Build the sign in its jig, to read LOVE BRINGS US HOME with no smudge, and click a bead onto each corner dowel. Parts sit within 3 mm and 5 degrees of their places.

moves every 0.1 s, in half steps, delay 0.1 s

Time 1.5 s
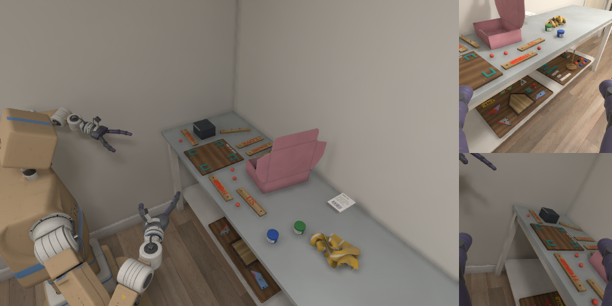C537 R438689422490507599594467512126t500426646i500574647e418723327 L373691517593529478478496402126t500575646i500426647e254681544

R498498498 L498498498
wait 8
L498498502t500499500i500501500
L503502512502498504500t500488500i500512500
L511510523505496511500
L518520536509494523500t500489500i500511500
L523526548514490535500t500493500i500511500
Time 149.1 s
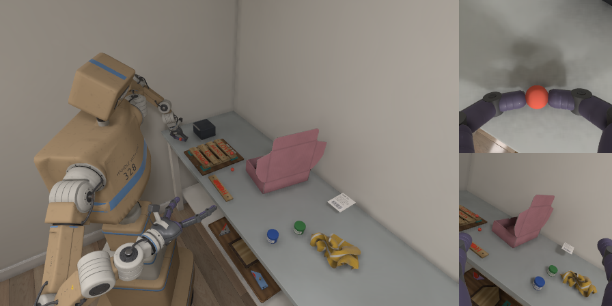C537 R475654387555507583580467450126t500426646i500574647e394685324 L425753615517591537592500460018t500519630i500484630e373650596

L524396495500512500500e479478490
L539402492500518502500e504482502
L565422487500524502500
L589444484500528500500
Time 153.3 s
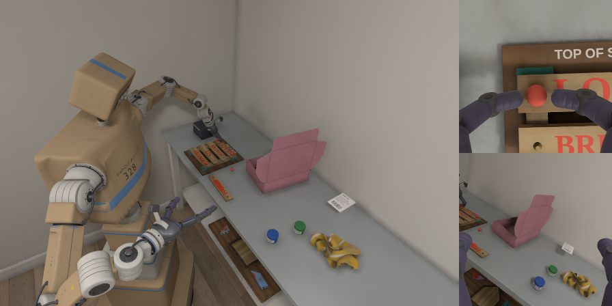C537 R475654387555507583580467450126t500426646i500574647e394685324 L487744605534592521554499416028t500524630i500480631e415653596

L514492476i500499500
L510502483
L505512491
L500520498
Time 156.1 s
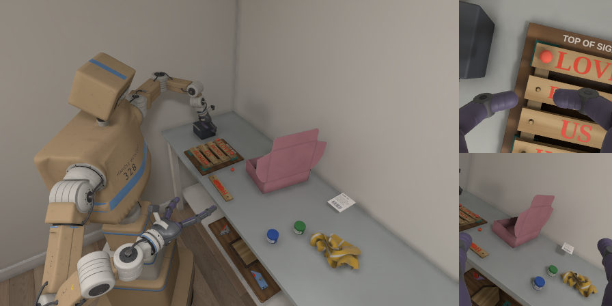C537 R475654387555507583580467450126t500426646i500574647e394685324 L472725600525593525577496436032t500524630i500476631e406648599

L406524506496440498500
L410524506500444502500e474504501
L410522506505446506500
L416522505509454507500
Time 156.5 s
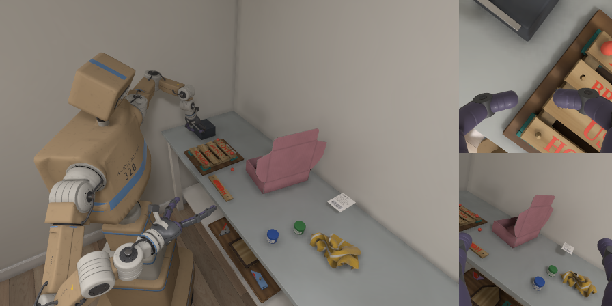C537 R475654387555507583580467450126t500426646i500574647e394685324 L452730602514594531597494475032t500524630i500476631e397647599

L428518504511464507500
L446514504509476507500
L466508502505488506500
L480502500502494502500
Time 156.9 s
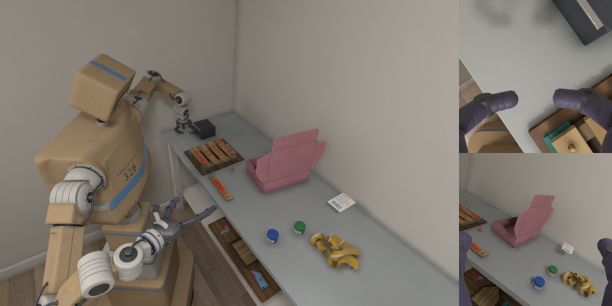C537 R475654387555507583580467450126t500426646i500574647e395685324 L436734603500592539600499502032t500524630i500476631e397647599

hold
L498498500
hold
hold
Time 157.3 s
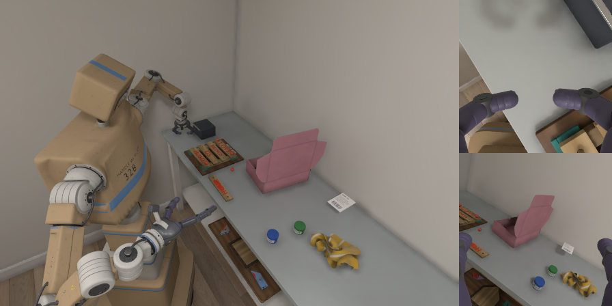C537 R475654387555507583580467450126t500426646i500574647e395685324 L434735604498591540600500505032t500524630i500476631e397647599

hold
B501499497
B504496487
B509490472
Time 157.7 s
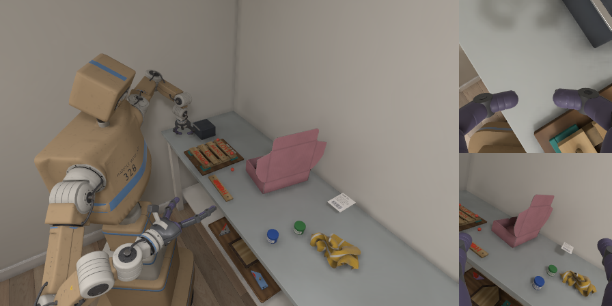C537 R474654386556507583580467449126t500426646i500574647e394685323 L435735603499592540600500504032t500524630i500476631e397647599

B514485457
B517481446
B520478436
B521476431
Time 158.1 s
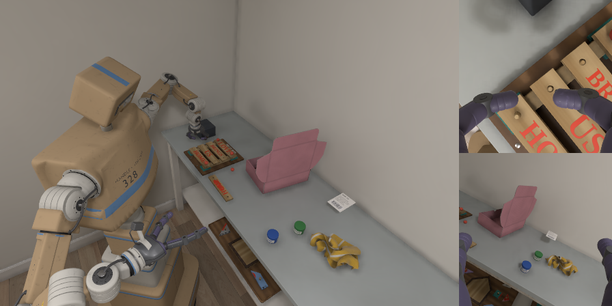C537 R470654366567507574572467438126t500426646i500574647e383685317 L462735587504592540599500490032t500524630i500476631e420647590

B521475431
B521476433
B519479439
B516482448
